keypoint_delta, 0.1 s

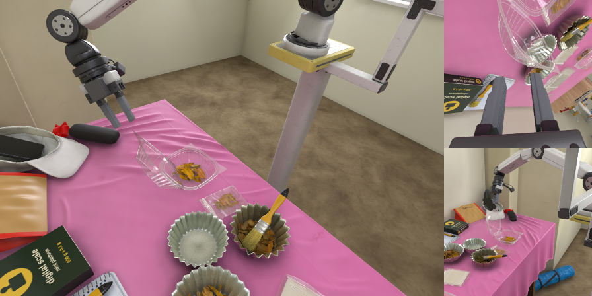R -180 323 449, 48 83 -28, 88 -44 18, 25. Camera 523, 6 65 76, 100 -10 0

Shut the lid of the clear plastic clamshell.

R526494440446520542453537535
